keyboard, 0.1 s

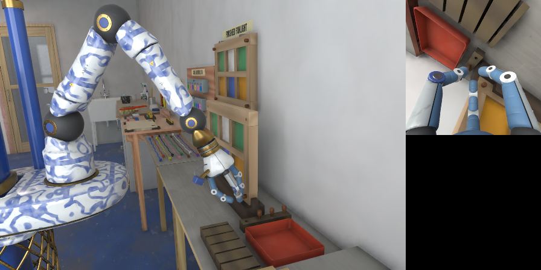R 80 354 741, 45 89 -3, -28 17 95, 23, tips 0 -19 146, 17 10 146, -17 9 147. Base. Camera 1263, -1 22 97, 100 4 0

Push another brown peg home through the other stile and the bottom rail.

> d1 r1 s2 i2 e2 j3
